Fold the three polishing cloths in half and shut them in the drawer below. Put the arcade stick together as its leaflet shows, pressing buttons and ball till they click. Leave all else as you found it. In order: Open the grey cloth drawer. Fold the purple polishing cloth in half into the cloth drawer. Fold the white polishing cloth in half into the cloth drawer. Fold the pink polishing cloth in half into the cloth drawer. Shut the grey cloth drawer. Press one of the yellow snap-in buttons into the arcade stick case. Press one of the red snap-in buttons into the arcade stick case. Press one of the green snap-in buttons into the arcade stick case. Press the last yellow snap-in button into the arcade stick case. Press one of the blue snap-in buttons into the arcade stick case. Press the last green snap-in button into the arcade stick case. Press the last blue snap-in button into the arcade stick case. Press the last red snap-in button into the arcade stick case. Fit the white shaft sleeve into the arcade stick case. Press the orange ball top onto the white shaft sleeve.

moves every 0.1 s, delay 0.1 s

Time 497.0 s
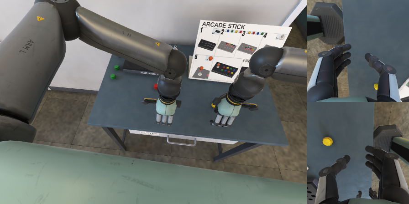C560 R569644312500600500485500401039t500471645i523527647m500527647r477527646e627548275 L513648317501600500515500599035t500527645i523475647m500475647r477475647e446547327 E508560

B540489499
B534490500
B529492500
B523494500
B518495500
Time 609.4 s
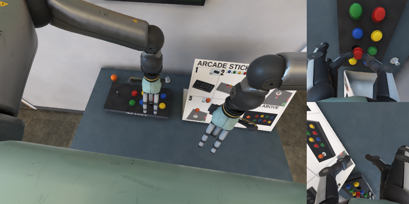C560 R560638298500600500452500412036t500472645i523598633m500526646r477598633e625538281 L499645338500600501513499599018t500519645i523422645m500483646r477422645e434539330 E508560

L501504496
L500502498500501500500
L499500499
hold
hold
hold
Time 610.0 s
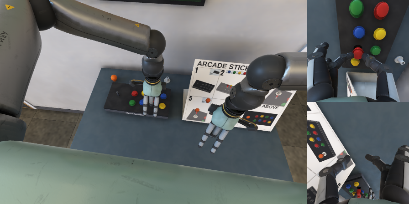C560 R560638298500600500452500412036t500472645i523598633m500526646r477598633e625538281 L500646337500600501515499599018t500519645i523422645m500483646r477422645e435540330 E508560

L499501499499500500500
L499503499497500501500
L499505499
L499505500
L499504499
L499502499
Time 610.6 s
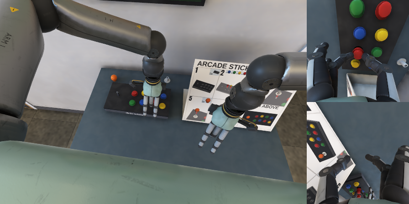C560 R560638298500600500452500412036t500472645i523598633m500526646r477598633e625538281 L499648337499600498515502599018t500519645i523422645m500483646r477422645e436541330 E508560

L499502499
L499502499
L499502499
L500502499
L500502499
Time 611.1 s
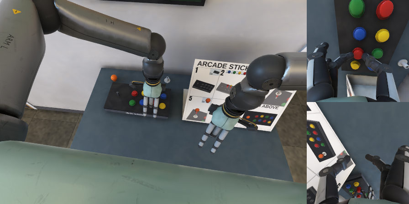C560 R560638298500600500452500412036t500472645i523598633m500526646r477598633e625538281 L499650337499600498515502599018t500519645i523422645m500483646r477422645e436542330 E508560

L499502499
L499503499
L499503499
L499503499
L499503500
